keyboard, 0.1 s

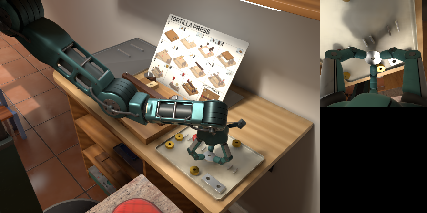R 147 689 627, 0 100 0, -26 0 -97, 35, tips 0 -27 136, 21 12 136, -22 13 136. Base. Camera 723, -1 61 79, 100 1 0

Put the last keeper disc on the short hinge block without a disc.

> r12 s1 x15
